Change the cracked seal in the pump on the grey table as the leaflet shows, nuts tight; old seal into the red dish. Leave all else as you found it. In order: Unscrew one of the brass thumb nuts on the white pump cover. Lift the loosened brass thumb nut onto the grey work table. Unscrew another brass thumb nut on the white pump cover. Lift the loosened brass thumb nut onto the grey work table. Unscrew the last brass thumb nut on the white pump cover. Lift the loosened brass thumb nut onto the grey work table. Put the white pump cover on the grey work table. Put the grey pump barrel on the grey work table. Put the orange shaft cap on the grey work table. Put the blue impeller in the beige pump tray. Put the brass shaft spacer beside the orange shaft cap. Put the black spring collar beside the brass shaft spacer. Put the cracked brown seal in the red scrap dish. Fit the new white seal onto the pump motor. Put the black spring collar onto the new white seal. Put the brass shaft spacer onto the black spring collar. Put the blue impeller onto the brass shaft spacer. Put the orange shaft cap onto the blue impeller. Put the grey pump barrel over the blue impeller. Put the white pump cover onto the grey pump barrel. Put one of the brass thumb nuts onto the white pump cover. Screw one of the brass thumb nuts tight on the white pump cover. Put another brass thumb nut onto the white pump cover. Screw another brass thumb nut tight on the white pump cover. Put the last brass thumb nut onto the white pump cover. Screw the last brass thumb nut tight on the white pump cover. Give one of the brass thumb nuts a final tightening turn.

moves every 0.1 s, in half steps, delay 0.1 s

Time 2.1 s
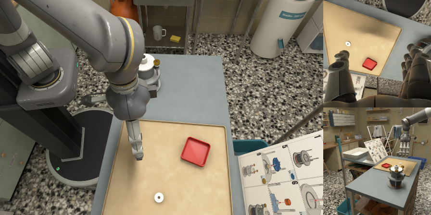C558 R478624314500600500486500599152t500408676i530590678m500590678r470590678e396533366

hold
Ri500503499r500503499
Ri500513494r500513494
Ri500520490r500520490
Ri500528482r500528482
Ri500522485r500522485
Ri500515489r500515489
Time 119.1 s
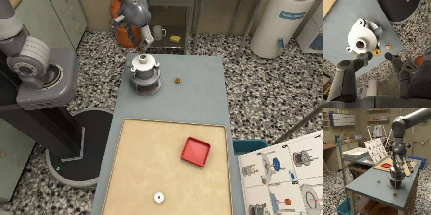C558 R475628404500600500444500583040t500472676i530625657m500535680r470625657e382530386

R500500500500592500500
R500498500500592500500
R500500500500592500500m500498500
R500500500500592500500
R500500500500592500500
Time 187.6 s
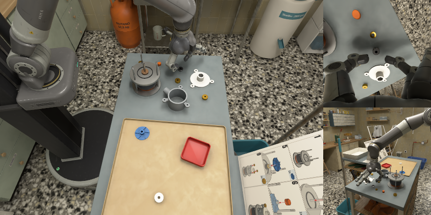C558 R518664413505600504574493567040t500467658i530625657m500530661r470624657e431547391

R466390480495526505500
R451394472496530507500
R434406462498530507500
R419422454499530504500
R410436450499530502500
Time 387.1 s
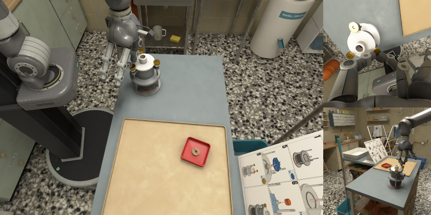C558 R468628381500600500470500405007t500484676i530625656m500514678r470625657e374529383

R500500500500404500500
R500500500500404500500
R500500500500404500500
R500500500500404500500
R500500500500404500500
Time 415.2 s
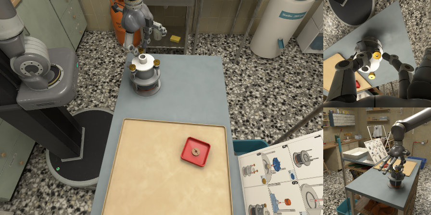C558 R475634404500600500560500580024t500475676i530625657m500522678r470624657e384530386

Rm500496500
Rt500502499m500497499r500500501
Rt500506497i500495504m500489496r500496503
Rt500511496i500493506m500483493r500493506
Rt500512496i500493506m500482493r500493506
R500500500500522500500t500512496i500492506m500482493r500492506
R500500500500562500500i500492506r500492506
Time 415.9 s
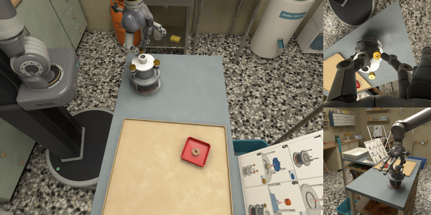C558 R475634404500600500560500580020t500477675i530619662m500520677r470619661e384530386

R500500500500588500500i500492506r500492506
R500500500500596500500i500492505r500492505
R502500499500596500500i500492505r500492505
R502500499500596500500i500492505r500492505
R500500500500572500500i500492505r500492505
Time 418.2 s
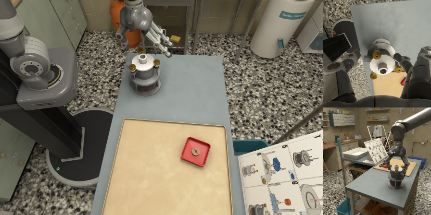C558 R475634404500600500598500481097t500439676i530619662m500560678r470622659e384530386

Ri500505496
Rr500504496
Ri500502498r500504496
hold
R500490500r500504496
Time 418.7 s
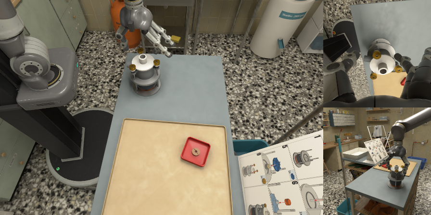C558 R475634404500600500598500481099t500438676i530625657m500560678r470622659e384530386

R500474500r500503497
R499452498
R497430497
R490416486
R476410471
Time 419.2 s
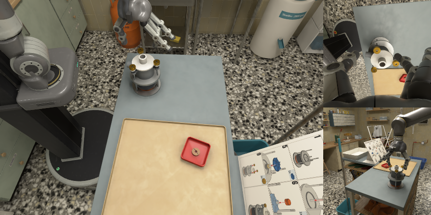C558 R475623404501600500598499481099t500438676i530624657m500560678r470621660e380529385

R466418460501500502500r500503497
R463434454
R468448459e465502477
R472460466r500503497
R479472477
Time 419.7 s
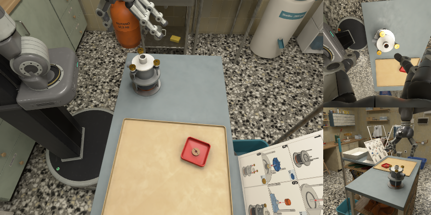C558 R466602393501600501598499481099t500438676i530625657m500560678r470620661e366530378

R489484484
R496492493r500503497
hold
R498498499r500503497
Rr500507494
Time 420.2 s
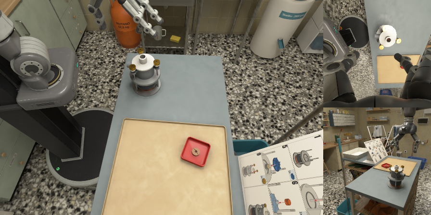C558 R463598390500600500598500481099t500438676i530625657m500560678r470618663e365530377

hold
hold
Rr500503497
hold
hold
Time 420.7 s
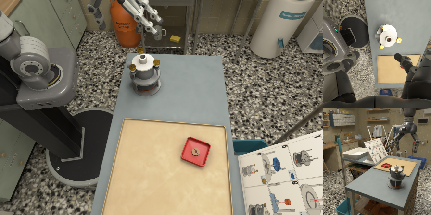C558 R463598390500600500598500481099t500438676i530625657m500560678r470624657e365530377

hold
hold
hold
hold
hold
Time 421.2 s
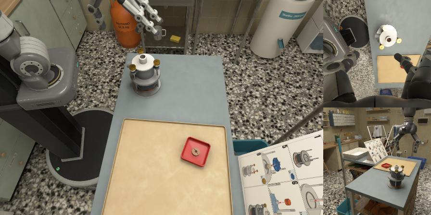C558 R463598390500600500598500481099t500438676i530625657m500560678r470625657e365530377

hold
hold
hold
hold
hold
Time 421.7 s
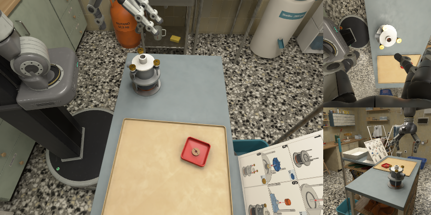C558 R463598390500600500598500481099t500438676i530625657m500560678r470625657e365530377

done
